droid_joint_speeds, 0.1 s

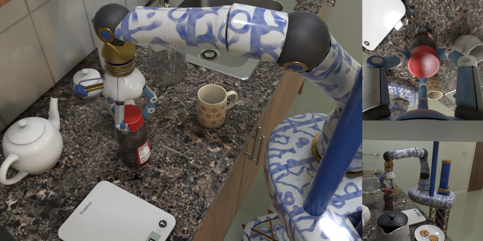R joints -103 40 -50 71 30 81 81, 204 515 156, 0 1 -100, 90 -43 0, 57, tips 0 -35 145, 34 18 145, -31 19 145. Torso joints 532. Camera -405 550 796, 65 -17 -74, -27 -96 -2

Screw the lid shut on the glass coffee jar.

[-0.16, 0.15, -0.36, 0.01, 0.27, 0.07, 0.57, 0.70, 0.000, 0.000, 0.000, 0.000, 0.000, 0.000, 0.000, 0.000, 0.000, 0.010]
